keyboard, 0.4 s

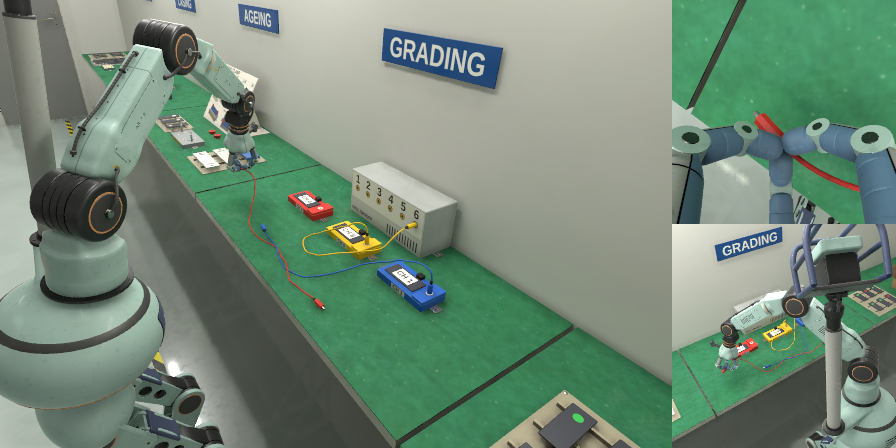R -308 569 1321, -11 97 22, 59 24 -77, 3, tips 0 -10 129, 9 2 133, -9 2 133. Base. Camera 686, 1 50 86, 100 -2 0

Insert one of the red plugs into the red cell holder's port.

> d86 r20 s33 k15 q5 l14 x2 index -1 -1 0 middle 1 0 0
